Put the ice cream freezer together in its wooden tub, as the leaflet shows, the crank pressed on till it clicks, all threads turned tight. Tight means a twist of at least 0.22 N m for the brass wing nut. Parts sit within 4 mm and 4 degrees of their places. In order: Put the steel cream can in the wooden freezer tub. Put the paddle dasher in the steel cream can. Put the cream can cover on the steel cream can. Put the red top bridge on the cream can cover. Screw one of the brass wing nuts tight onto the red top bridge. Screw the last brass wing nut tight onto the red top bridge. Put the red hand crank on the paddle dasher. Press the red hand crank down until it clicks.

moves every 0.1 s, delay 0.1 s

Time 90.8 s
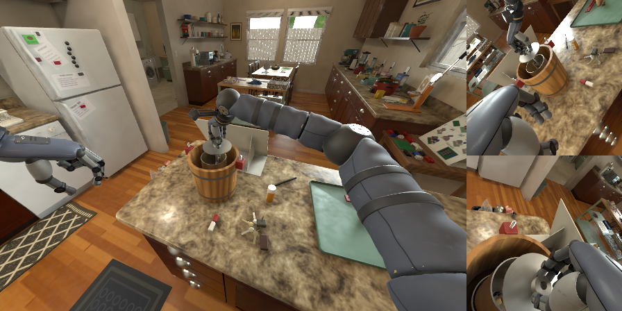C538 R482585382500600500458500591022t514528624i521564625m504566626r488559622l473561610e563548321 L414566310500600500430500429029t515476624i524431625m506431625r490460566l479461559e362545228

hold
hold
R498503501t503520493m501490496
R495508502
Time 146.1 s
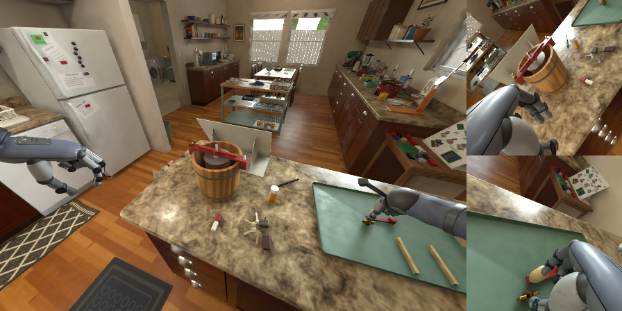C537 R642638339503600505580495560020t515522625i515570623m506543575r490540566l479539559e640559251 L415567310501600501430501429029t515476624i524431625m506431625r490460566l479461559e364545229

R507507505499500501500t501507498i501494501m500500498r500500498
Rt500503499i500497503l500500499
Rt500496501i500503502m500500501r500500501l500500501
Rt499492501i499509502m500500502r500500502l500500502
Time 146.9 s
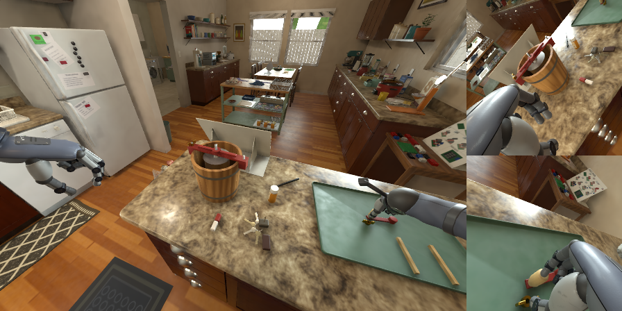C538 R642637339504600507580493560020t515521624i515569624m506543574r490540566l479539560e639559250 L415567310501600501430501429029t515476624i524431625m506431625r490460566l478461559e363545229

R503500499498504502500i499512502
R500498497496514503500i498512501
R497496497495524503500
R496495498495531503500i499500500
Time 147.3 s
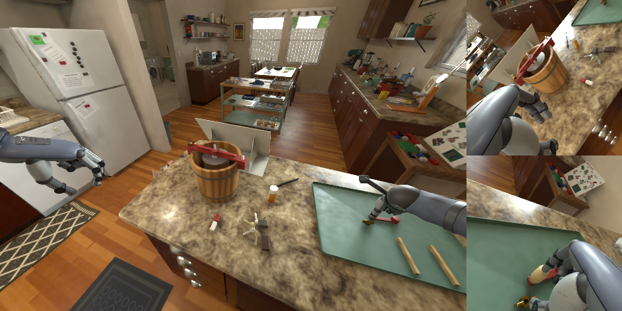C538 R641637338502600504585496553027t515519624i515580626m506543574r490540566l479539560e637558250 L414567309500600500430500429029t515476624i524431625m506431625r490460566l479461559e362545228

R496497498495535502500i501494499
R495499497497536501500i501492499
R494500496498536500500e491494533
R495500495499536499500e490495532
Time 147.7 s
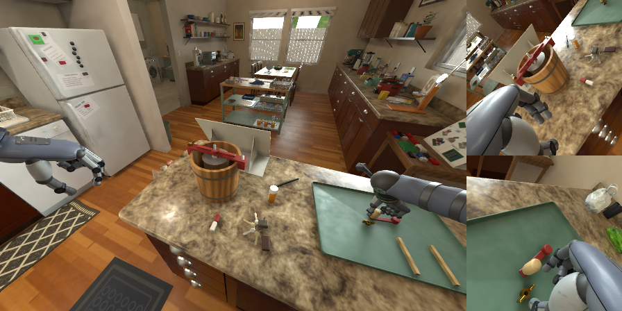C538 R640636336499600498600501507026t515519624i515577625m506543574r490540566l479539560e635557262 L414567309500600500430500429029t515476624i524431625m506431625r490460566l479461559e362545228

R496500496499536499500e489497530
R497503497499537499500e488500529
R498505499499536499500
R499506500499536500500
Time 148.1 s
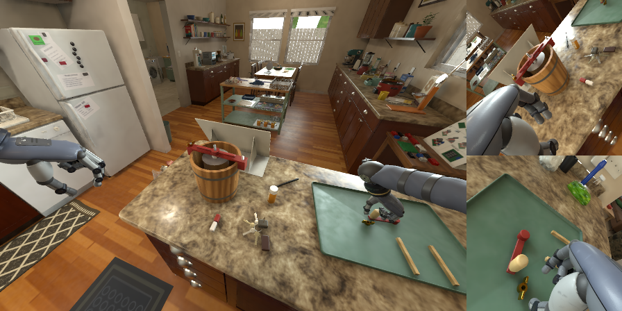C538 R638637334499600498589500454025t515519624i515575625m506543574r490540566l479539560e630556275 L414567309500600500430500429029t515476624i524431625m506431625r490460566l479461559e362545228

R500506500499535500500
R500506500499530499500
R500505500499523499500e490504515
R499502500500512500500e495501508
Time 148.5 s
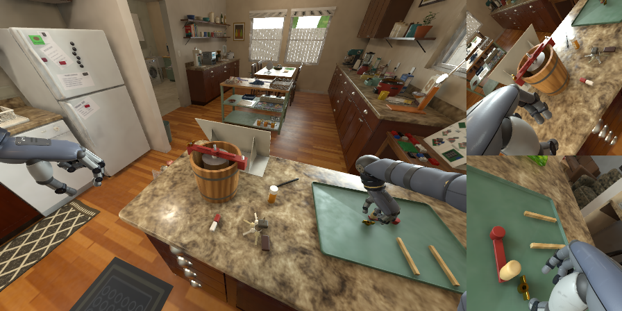C538 R638639334499600498555499416025t515519624i515575625m506543574r490540566l479539560e625558284 L414567309500600500430500429029t515476624i524431625m506431625r490460566l479461559e362545228

hold
R500500499500500500500
hold
R501503500t500503500i500496500
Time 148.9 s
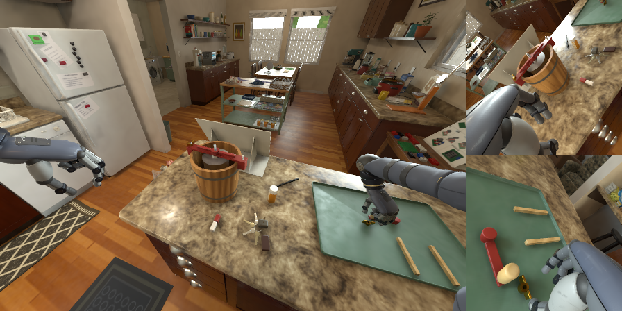C538 R638640334499600498545498411025t515519624i515575625m506543574r490540566l479539560e623559286 L414567309500600500430500429029t515476624i524431625m506431625r490460566l479461559e362545228

R503510502501499500500
R505516503502499499500t500503500i500496500
R505519502502500499500t500503500i500497500
R503519501t500503500i500497500r500500499l500500499
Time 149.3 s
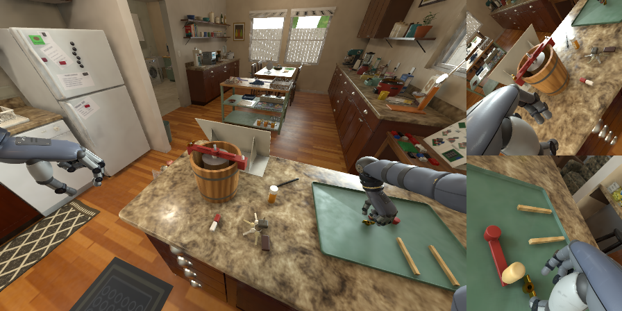C538 R639644335499600499546499411021t515521624i515572625m506543574r490540566l479539560e623560287 L414567309500600500430500429029t515476624i524431625m506431625r490460566l479461559e362545228

R501516500t500499500i500500501r500501500l501500500
R500511500t500501500i500498500
R500505500t501506499i501493499m500500499r500500499l500500499
Rt500499500i500498499m500500501r500499500l499500500
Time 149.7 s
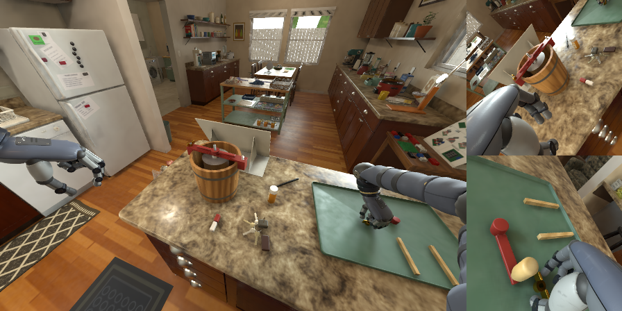C538 R640651335500600500546500411019t515523624i515571626m506543574r490540566l479539559e621563289 L414567309500600500430500429029t515476624i524431625m506431625r490460566l479461559e362545228

Rt500500501i500501500l500500501
Rm500500501r500500501l500500501
Rt500504500i500498500
R499500500500499500500t500506500i500496500
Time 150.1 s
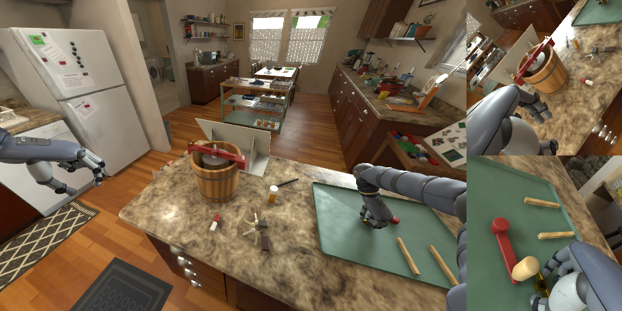C538 R640651335500600500546500411017t515524625i515569625m506543575r490540566l479539560e621563289 L414567309500600500430500429029t515476624i524431625m506431625r490460566l479461559e362545228

Rt500506500
Rt500505500i500497500
Rt500505500i500496500
Rt500505499
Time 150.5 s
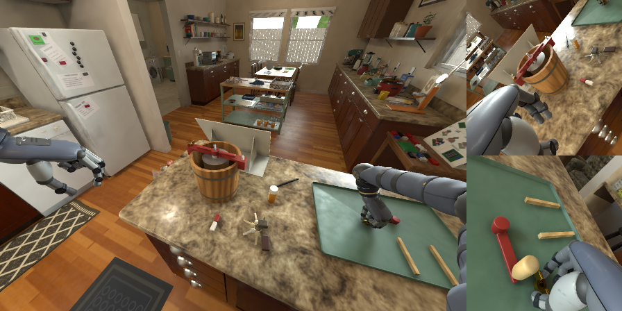C538 R640651335500600500546500411009t515530625i516565625m506543575r490540566l478539560e621563289 L414567309500600500430500429029t515476624i524431625m506431625r490460566l479461559e362545228

Rt500505500i500496500
Rt500502499i500499499
Rt501506498i501494498m500500498r500500498l501500499
Rt501511496i502490496m500500497r500500497l501500497
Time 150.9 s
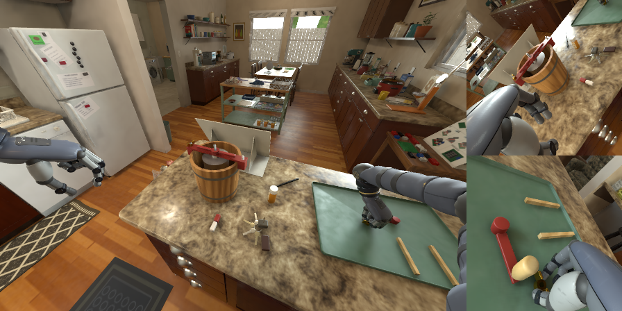C538 R640651335500600500546500411005t515533625i515563625m506543575r490540566l478539560e621563289 L414567309500600500430500429029t515476624i524431625m506431625r490460566l479461559e362545228

Rt501512496i502488496m500500497
R500498500m500500497r500500497l501500497
R500490500t501508498i501492498m500500497r500500497l501500497
R499480500501499500500t501504499i500496499m500500497r500500497
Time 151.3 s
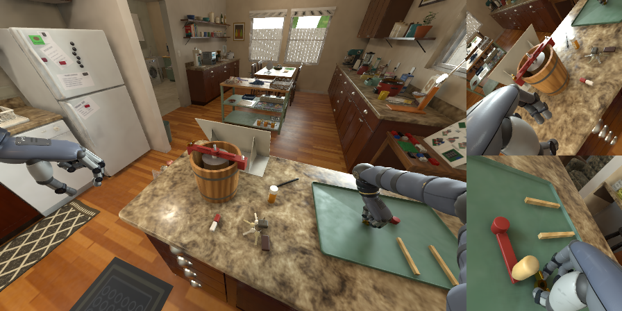C538 R640651335500600500546500411003t515534624i516561624m506543572r490540564l479539557e621563289 L414567309500600500430500429029t515476624i524431625m506431625r490460566l479461559e362545228

R497472500501496500500m500500497r500500497l500500498e508485492
R494467501500490499500m500500497r500501498l500501498
R487464504500476499500t500504499
R481465505500463500500t500505499i500495499m500501498l500501499
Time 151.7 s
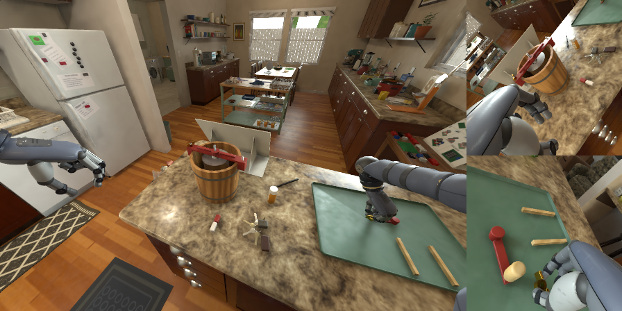C538 R638640335500600501553500415004t516534624i516562625m507544568r491540560l479539554e624558285 L414568309500600500430500429029t515476624i524431625m506431625r490460566l479461559e362545227

R479469506499458500500t501507498i501493498m500501498r499501499l500501499
R479473505499458500500t501509498i501492498m500501498r499501498
R479474506500458500500t501510497i502491497m500501498l500501499
R477474507500458500500t501511497i502490497r500501498l500501499
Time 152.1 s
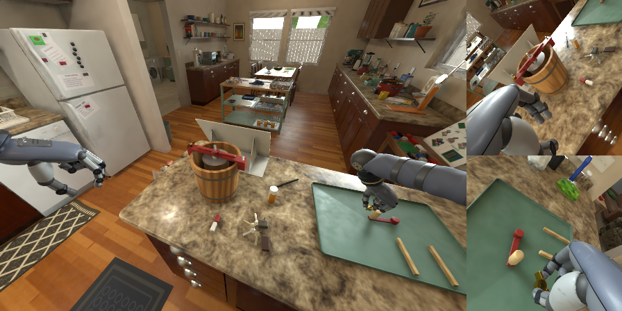C538 R630626338500600500591500459004t515534624i516562625m507545565r490541558l479541553e630554276 L414568309500600500430500429029t515476624i524431625m506431625r490460566l479461559e362545228

R471472508500459500500i502489497m500500498l500501499
R466470509500459500500r500501499
R464470511500458500500r500501499l500500499
R463471511500458500500
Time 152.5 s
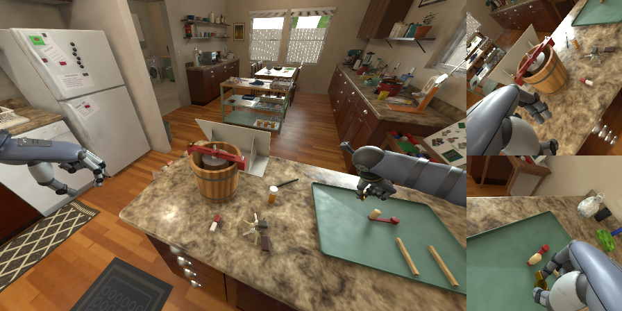C538 R617614341500600500598500520004t515534624i516561625m507545563r490542557l478542551e633553267 L414568309500600500430500429029t515476624i524431625m506431625r490460566l479461559e362545228

R461472511500458500500t501511496i501489496
R459473512500458500500
R455475513500458501500e500493500 Le501500500
R452476514500458501500e498491505
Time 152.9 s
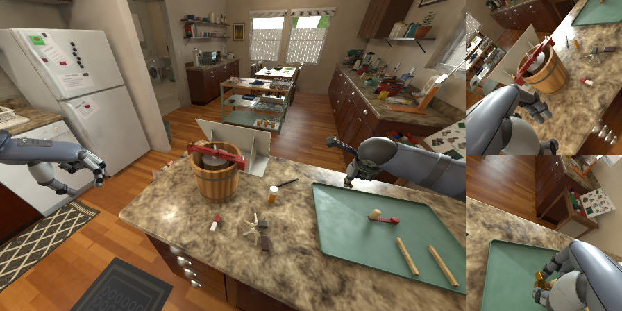C538 R601602346501600500567499574004t515534624i516561625m507545563r490543556l478542551e634553264 L414568309500600500430500429029t515476624i524431625m506431625r490460566l479461559e362545228

R451477514500458501500e495490511
R451479514500458501500
R451481515500457501500
R451483515500457501500
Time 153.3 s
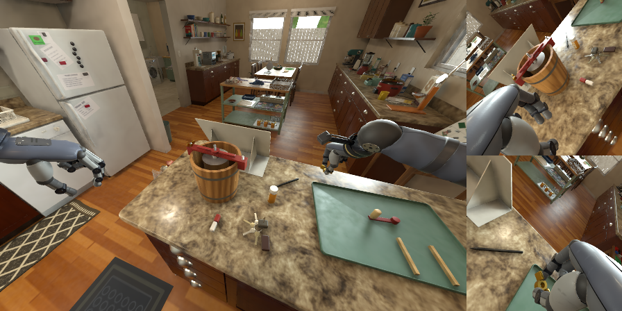C538 R580591352501600500510499600004t515534624i516561625m507545563r490543556l478542551e633548268 L414567309500600500430500429029t515476624i524431625m506431625r490460566l479461559e362545227

R451487515500458501500
R451490515500458501500e481484531
R450491515499458501500e477486535
R450492515500459501500
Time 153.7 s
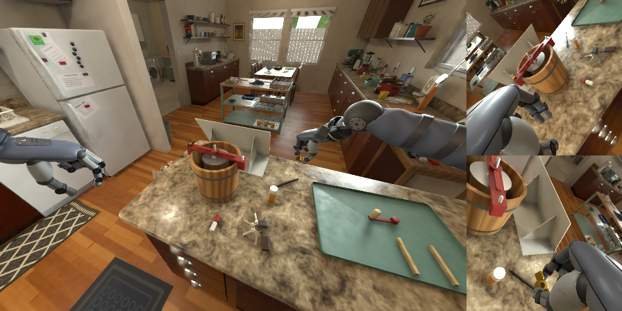C538 R558585358501600501448500585004t515534624i516561625m507545563r490543556l478542551e626542280 L414567309500600500430500429029t515476624i524431625m506431625r490460566l479461559e362545227

R450497515500458501500
R451499515500458500500
R452502514500458500500
R453504514500458501500e446506543
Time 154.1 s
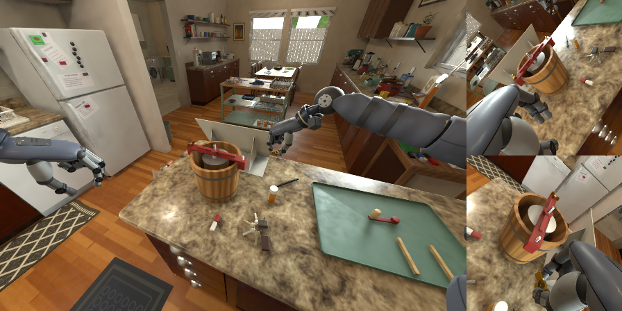C538 R537583365501600500408501539004t515534624i516561625m507545563r490543556l478542551e611541298 L414567309500600500430500429029t515476624i524431625m506431625r490460566l479461559e362545227

R454506514500458501500
R454507513500461500500
R457510512501467500500
R465510510501476500500
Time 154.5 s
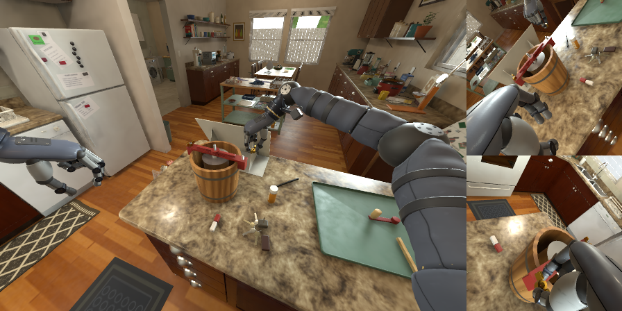C538 R517585370500600500402500478004t515534624i516561625m507545563r490543556l478542551e585544316 L414567309500600500430500429029t515476624i524431625m506431625r490460566l479461559e362545227

R482506505501488500500
R496501501i501490497
Rt501509498i501492498
R502499500500500500500t501505499i500495499
